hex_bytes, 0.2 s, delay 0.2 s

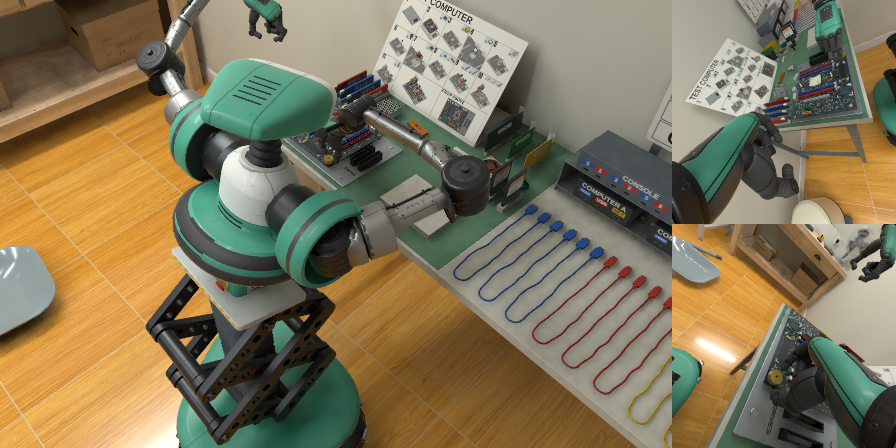R -23 1063 1215, 2 100 0, -60 1 80, 20, tips 15 22 125, 16 71 126, 6 44 74, -10 40 66, -21 39 59. L -199 941 1562, 0 100 0, -94 0 33, 22, tips 17 -21 106, 17 -72 108, 6 -44 74, -10 -41 66, -21 -39 59. Base. Camera 1964, -1 74 67, 100 1 0

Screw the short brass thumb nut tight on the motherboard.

7ED7FF7FF8017EB2D5CB8800800800800800800800800800800800800800800800800800800800800800C50800800800800800800800800800800800800800800800800800800
